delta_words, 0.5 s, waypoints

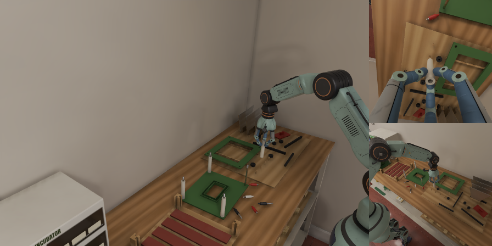R 418 744 1316, 0 100 0, -63 0 78, 12, tips 0 -15 146, 12 7 146, -12 7 146. Base. Camera 1739, 1 44 90, 100 -2 0

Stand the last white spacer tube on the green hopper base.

R left 43 up 23 near 57 ccw 35 close 12t500508496i490494494m509495495 B500500500
